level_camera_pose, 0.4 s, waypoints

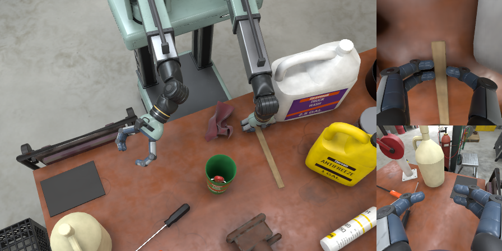R -183 1121 444, -59 47 -65, -73 3 68, 52, tips 0 -35 132, 12 33 133, -12 34 133. L 257 1360 660, 1 99 16, 99 -4 15, 19, tips 0 21 130, 12 -17 131, -12 -14 130. Camera 1362, 0 90 44, 100 0 0
R454780361441547435427503568052t500500500i500500500m500500500 L564840415501599516599496515019t500500500i500500500m500500500

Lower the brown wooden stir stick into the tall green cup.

R454780361441547434427503568052i500501500 L564835414502599514598496518003t500494498i500505498m500503499
